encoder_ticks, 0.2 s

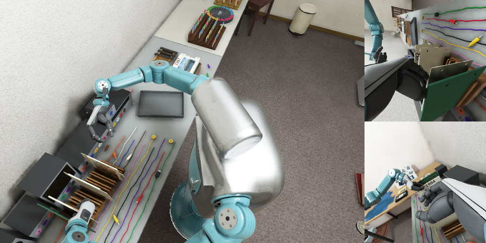R joints 75 48 -65 82 134 -63 15, 497 -123 320, -57 73 -37, 82 55 -18, 22, tips 15 28 125, 24 66 125, 7 65 125. L joints 58 31 -40 79 85 -71 -106, 602 138 199, 63 -23 -74, 45 89 10, 15, tips 15 -32 124, 23 -62 125, 7 -62 125. Torso joints 327. Base. Camera 255 332 1110, -8 -55 -83, -100 7 5
2898,2591,1305,2983,3574,1329,2224,22,15,28,125,24,66,125,7,65,125,2712,2395,1593,2950,3016,1242,846,15,15,-32,124,23,-62,125,7,-62,125,327,0,0,2048

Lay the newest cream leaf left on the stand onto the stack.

2898,2591,1304,2983,3574,1329,2224,22,15,29,124,24,65,125,7,65,125,2708,2395,1593,2946,3016,1245,840,15,15,-33,124,23,-62,125,6,-62,125,327,0,0,2048
